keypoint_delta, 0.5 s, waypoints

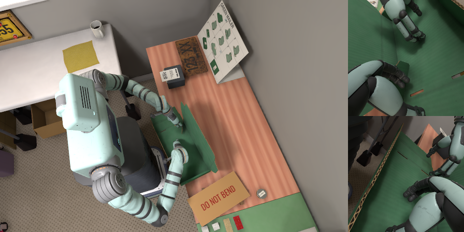R -52 1325 347, 1 100 -8, -9 8 99, 59, tips 12 3 104, 18 75 105, 4 75 105. L -63 1303 511, 2 98 20, -75 -12 65, 49, tips 13 -9 105, 18 -70 105, 3 -70 106. Base. Camera 2202, -5 92 39, 100 5 0

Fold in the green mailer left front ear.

R501506500500497491499501500t500500500i500503500m499502501 L534502477496497507511498510t500500500i500500500m500498499 B500500500
